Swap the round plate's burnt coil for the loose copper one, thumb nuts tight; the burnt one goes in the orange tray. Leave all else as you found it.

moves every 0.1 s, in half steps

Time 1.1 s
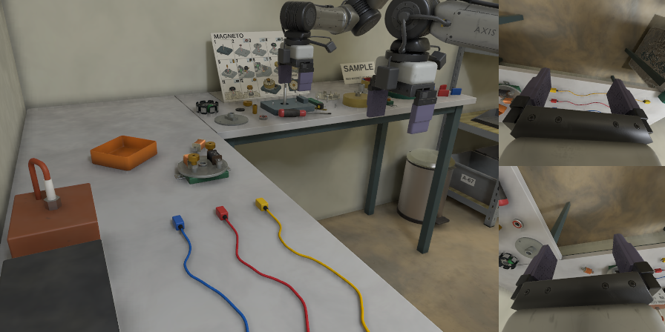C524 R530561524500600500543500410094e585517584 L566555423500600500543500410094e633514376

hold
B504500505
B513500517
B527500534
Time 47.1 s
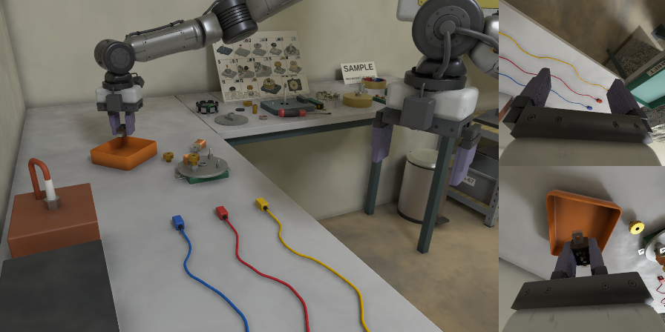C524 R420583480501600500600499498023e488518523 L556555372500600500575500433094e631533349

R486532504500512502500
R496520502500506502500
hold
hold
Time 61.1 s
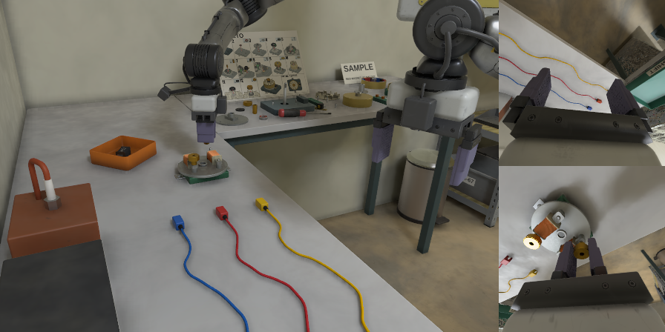C524 R474583471500600500499500600023e494509545 L557555372500600500575500433094e631533349

R514518494500480498500
R504516498
R500514500
R500512500
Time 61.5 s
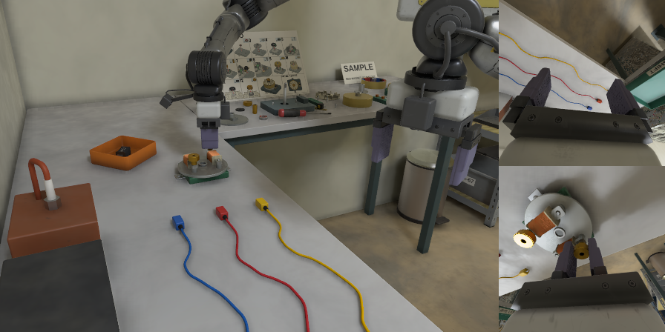C524 R476586470501600500493500600023e495511544 L557555372500600500575500433094e631533349

R498508500
R498504500
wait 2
R498504500500546502500
R498504500500592502500
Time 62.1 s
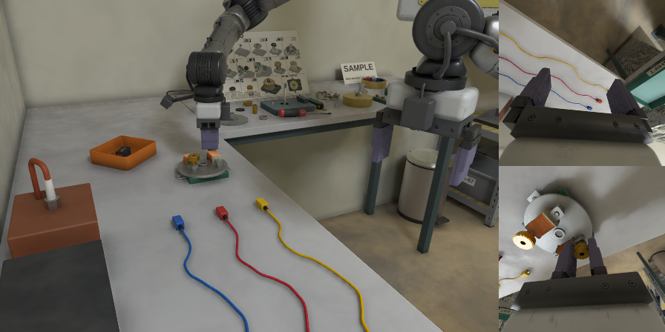C524 R476586470500600500504500600023e495512544 L556555372500600500575500433094e631533349

R498504500500616500500
R498504500500618500500
R498504500500618500500e518528502
R498504500500618500500
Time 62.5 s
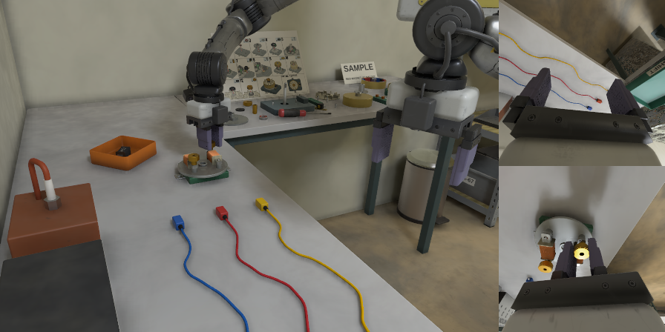C524 R476586470500600500575500566023e497516545 L557555372500600500575500433094e631533349

R498504500502618500500
R498504500500618500500
R498504502500618500500
R498504502500618500500
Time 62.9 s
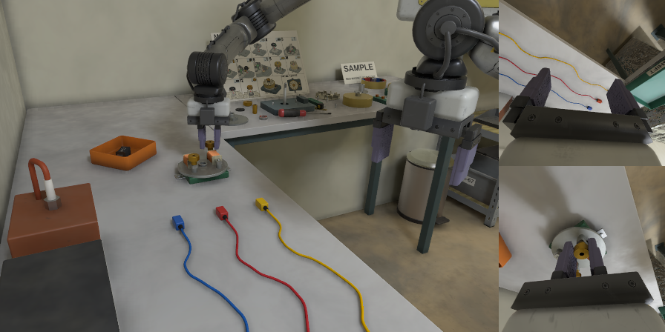C524 R476586470500600500599500489023e501521545 L556555372500600500575500433094e631533349

R500504502500620500500
R500504500500620500500
R500504500500618500500
R500504500500618500500e536550491
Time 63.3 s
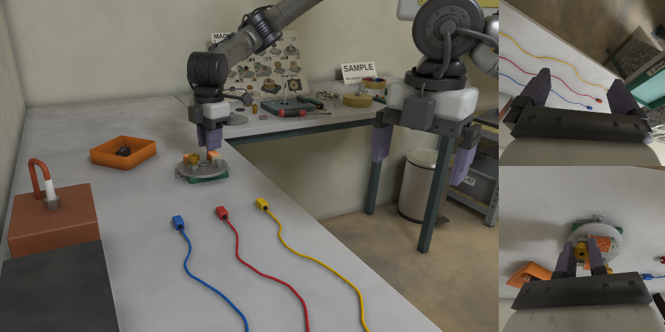C524 R475587470500600500558500419023e506528545 L556555372500600500575500433094e631533349

R500504500500618500500
R500504500500618500500
R500504500500618500500
R500504500500618500500
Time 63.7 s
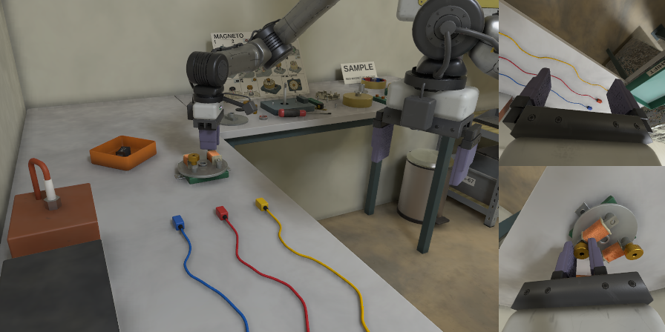C524 R475587470500600500479500402023e514538542 L556555372500600500575500433094e631533349

R500504500498618500500
R500504500498618500500
R500504498500618500500
R500504498500618500500
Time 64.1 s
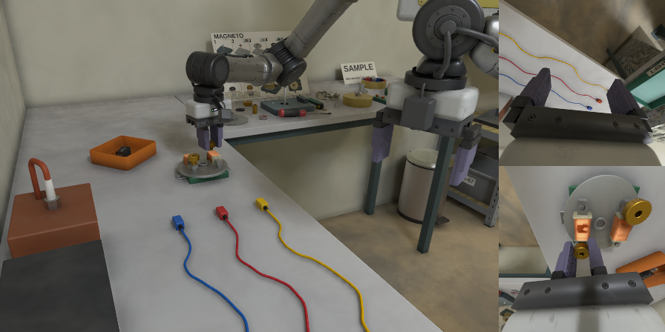C524 R476587470500600501413500450023e524549535 L557555372500600500575500433094e631533349

R500504498498618500500
R500504498498618500500
R498504498500618500500e549542439
R498506498500610500510
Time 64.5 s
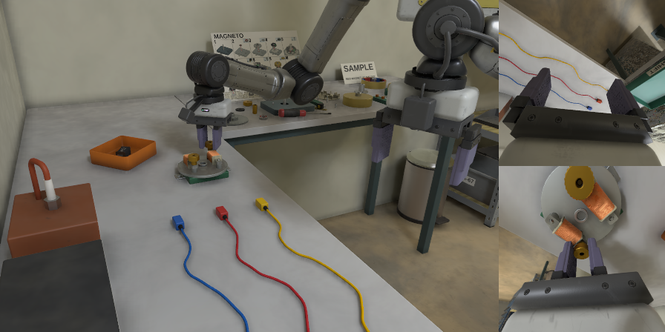C524 R476587470500600500405500530023e534559523 L557555372500600500575500433094e631533349

R498506498500572500508
R498506498500530500500
hold
hold
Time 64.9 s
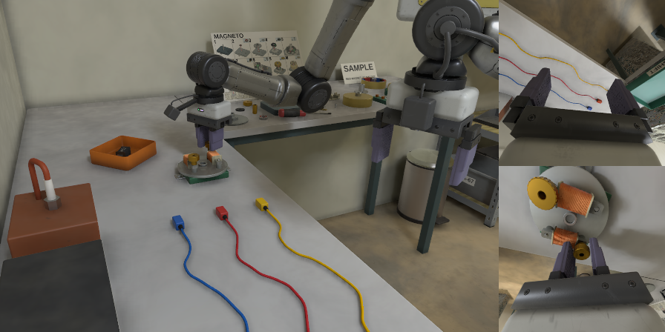C524 R476587470500600500419500558031e538562517 L556555372500600500575500433094e631533349

hold
R500498502500494500500
R500498502498454502500
R500500500498412502500e463470559
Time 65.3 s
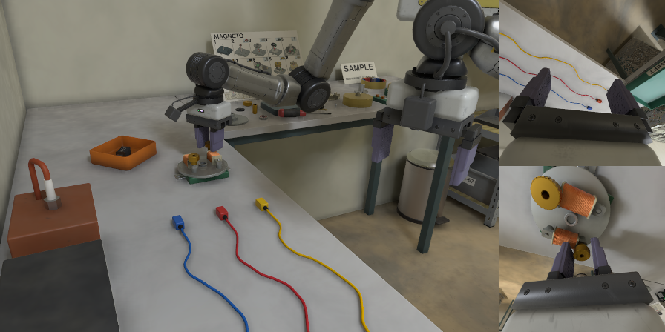C524 R475587470500600500412500548031e537561520 L557555372500600500575500433094e631533349

R500500502500388500500
R498500502502384500500
R500500500500382500500
R502500498500384498500
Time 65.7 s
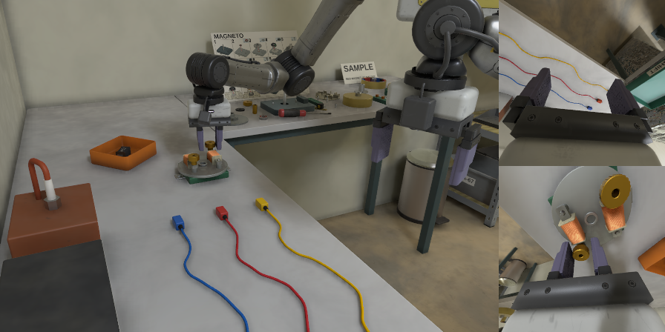C524 R475587470499600500405500469031e527552532 L556555372500600500575500433094e631533349

R500498500500384498500
R498498500500384500500e447442541
R500500500498384500500
R500500502500384498500
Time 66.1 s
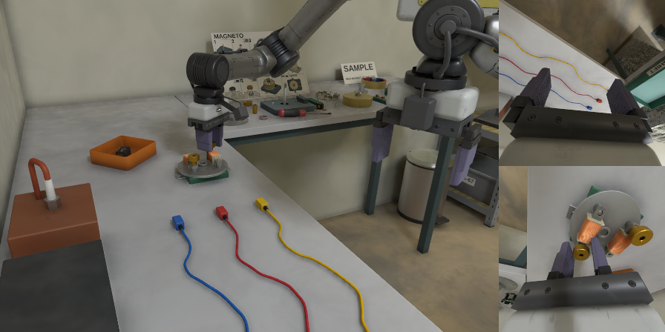C524 R475587470499600500459500409031e517541541 L556555372500600500575500433094e631533349

R500500500500384498500
R500498500500384500500
R500498500498384500500
R500500500500384500500
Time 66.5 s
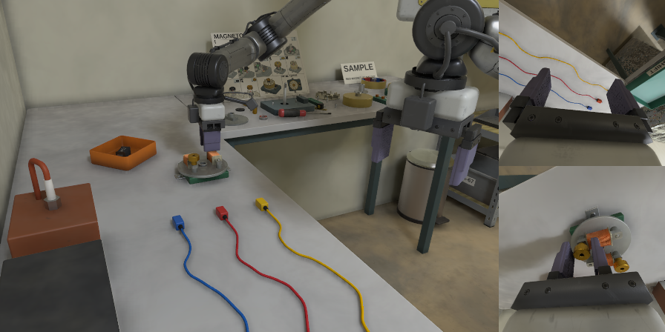C524 R476587470500600500541500409031e508530544 L556555372500600500575500433094e631533349

R500500500500384500500
R500500498500384500500
R500500500500384500500
R500500500500384500500
